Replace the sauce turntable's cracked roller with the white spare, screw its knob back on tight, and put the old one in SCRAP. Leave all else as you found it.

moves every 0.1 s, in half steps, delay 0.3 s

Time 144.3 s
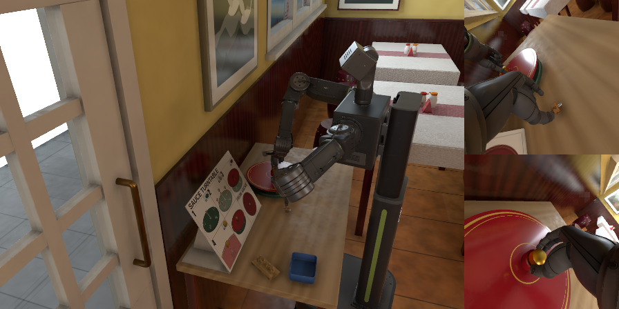C528 R544724633500600500495500600030t513518604i520560605m506560606r492534555l482533550e571630657 L552731576500600500472500404024t512486605i513435605m505463562r492466556l482467550e544653489

R502498498500648500500t503515496i499494498m499493497r500500497l501500498e492512471
R500498498498652502500t503517496i499493498m499492497e495516497
R500498500498652502500t503517496i499492498m500491497l501500498
R502498500498652500500t502516496i499491498r499500498l500500498e511542586
R502498502500652500500r499500498l500500498e525556624
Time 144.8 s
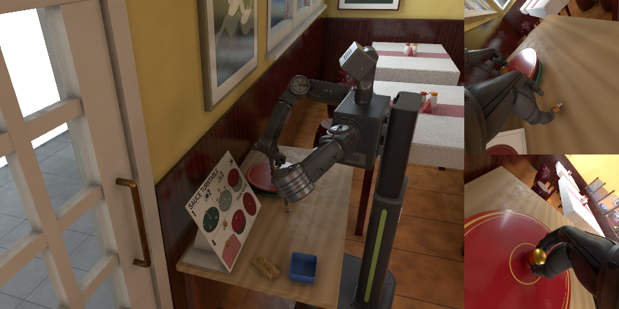C528 R544724633500600500568500573026t512519604i520558605m505557605r492534554l482533549e570630650 L552731576500600500472500404024t512486605i513435605m505463562r492466556l482467550e544653489

R503498504500654498500r500500498l500500498e540554639
R503498504498652498500e557552644
R502498502498652500500r500500498l500501498e576554646
R502498502498652500500e586542636
R502498502498652500500
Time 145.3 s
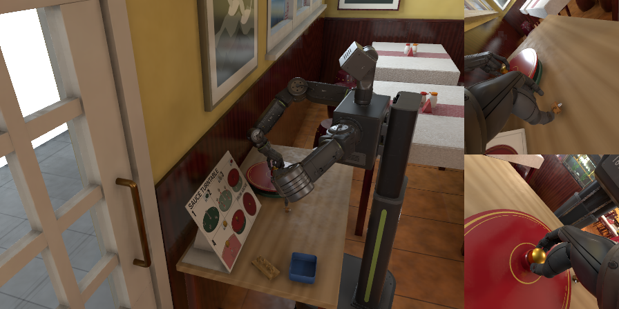C528 R544724633499600501595501470025t513520604i521558605m506557605r492534551l482533546e573638667 L552731576500600500472500404024t512486605i513435605m505463562r492466556l482467550e544653489

R504496501496652501500r500501498l500501499
R504496501496632503500
R504496501496606503500t503514497i498493498m500493498
R504496501496570501500t501506499i499497499m500497499r500500501
R504496499498540500500t500499500i500501500m500501500r500499501l500499501
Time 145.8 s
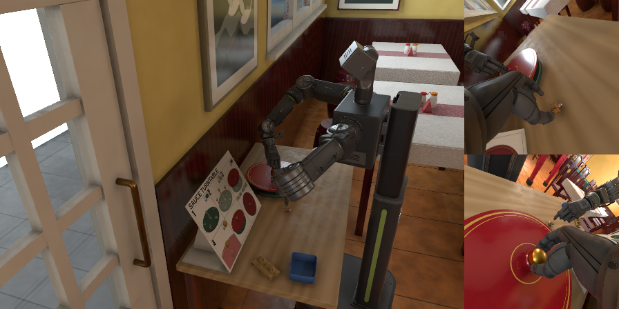C528 R544724633500600502515502401025t512520604i521557605m506557605r492534549l482534544e588642692 L552731576500600500472500404024t512486605i513435605m505463562r492466556l482467550e544652489

hold
Rt501499500i501502500m500502500
Rt501499500i500503500m500502500
Rt501496500i500505500m500505500
Rt501494500i500506500m500506500r500500503l501499502
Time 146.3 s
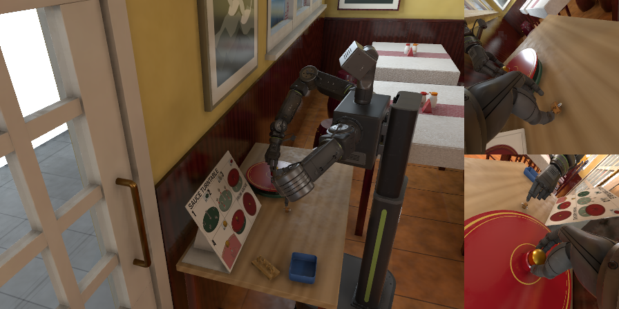C528 R544724633500600500463500407028t511517604i520558605m506558606r492534549l482534544e591632694 L552731576500600500472500404024t512486605i513435605m505463562r492466556l482467550e544652489

Rt501496500i500504500r500499503
Rt501499500r500499503l501500504
R502500502500486500500r500500502l500500503
R502500502500462500500r500500502
R502500502500426500500r500500502
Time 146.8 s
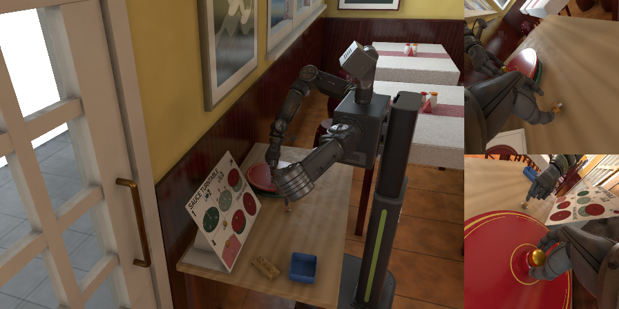C528 R544724633500600500463500407040t512512604i521565605m506565606r492534551l482533546e591632694 L552731576500600500472500404024t512486605i513435605m505463562r492466556l482467550e544652489

R503500504500392500500l500500501
R502500502500368500500r500500502l500500501
R502498500498356500500
R502498498498352500500
R502498498500350500500r500501501e424502395
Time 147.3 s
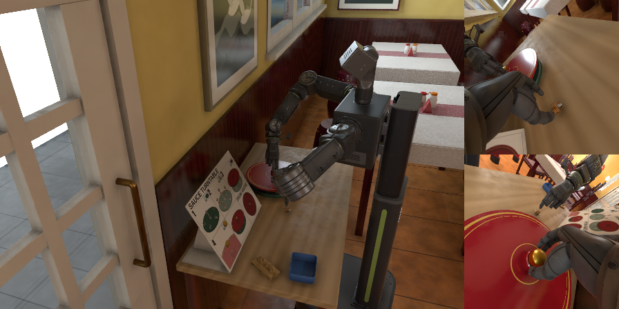C528 R544724633500600501499501400039t512513604i520565605m506565606r492533554l482533549e591641695 L552731576500600500472500404024t512486605i513435605m505463562r492466556l482467550e544652489

R504498497502350500500e419448359
R504496497502350500500e425406327
R500494502502352500500e444402321
R499494504504352501500
R501496506504352501500
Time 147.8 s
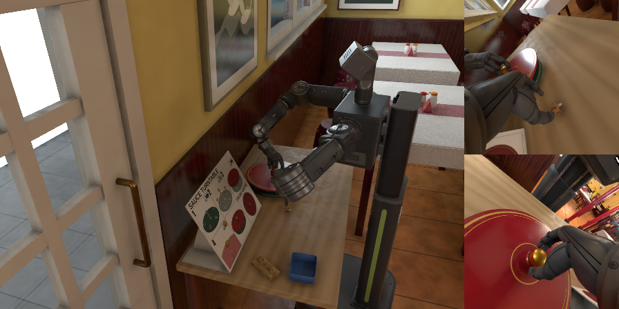C528 R544725633499600499588500452039t512513604i520565605m506565606r492534556l482533550e577646677 L552731576500600500472500404024t512486605i513435605m505463562r492466556l482467550e544653489

R503498505504350499500e497476454
R503498505502350500500e502482487
R500498502502350502500e504494518
R500498500500366502500e506496531
R500498498500390502500t500501500i499499500m500499500e507500535
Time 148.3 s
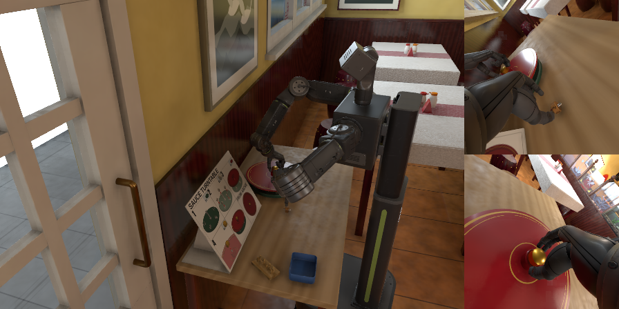C528 R544724633500600499583500556039t512513604i520565605m506565606r492534556l482533550e570631650 L552731576500600500472500404024t512486605i513435605m505463562r492466556l482467550e544653489

R502498498500424502500t500505500i499495500m500494500e505502527
R502498500500456502500
R502500500500478502500t500505500i500495500m500494500
Rt500504500i500495500m500494500
R502500500500512502500t500504500i500495500m500499500
